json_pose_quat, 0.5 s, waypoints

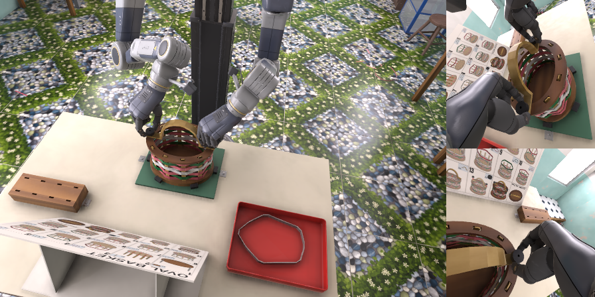R 413 -91 150, 0 0 -100, 78 -62 0, 9, tips 13 30 124, 15 65 125, 7 44 63, -10 42 56, -22 42 51. L 418 95 150, 0 0 -100, -52 85 0, 8, tips 16 -32 124, 15 -66 125, 7 -44 63, -10 -43 56, -22 -42 51. Base. Camera 977 170 813, -63 -5 -77, -16 98 7
{"right": {"position": [0.413, -0.091, 0.150], "rotation": [0.001, -0.901, -0.433, -0.003], "gripper": 0.009, "thumb": [0.013, 0.030, 0.124], "index": [0.015, 0.065, 0.125], "middle": [0.007, 0.044, 0.063], "ring": [-0.010, 0.042, 0.056], "little": [-0.022, 0.042, 0.051]}, "left": {"position": [0.418, 0.095, 0.150], "rotation": [0.001, 0.270, -0.963, 0.002], "gripper": 0.008, "thumb": [0.016, -0.032, 0.124], "index": [0.015, -0.066, 0.125], "middle": [0.007, -0.044, 0.063], "ring": [-0.010, -0.043, 0.056], "little": [-0.022, -0.042, 0.051]}, "base": [0.000, 0.000, 0.000]}

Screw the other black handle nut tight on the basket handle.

{"right": {"position": [0.414, -0.090, 0.150], "rotation": [0.002, -0.781, -0.624, 0.000], "gripper": 0.013, "thumb": [0.014, 0.027, 0.124], "index": [0.015, 0.069, 0.125], "middle": [0.007, 0.044, 0.064], "ring": [-0.010, 0.041, 0.057], "little": [-0.021, 0.041, 0.051]}, "left": {"position": [0.419, 0.094, 0.149], "rotation": [0.001, 0.480, -0.878, 0.002], "gripper": 0.012, "thumb": [0.016, -0.029, 0.124], "index": [0.015, -0.068, 0.125], "ring": [-0.010, -0.042, 0.056], "little": [-0.021, -0.041, 0.052]}}
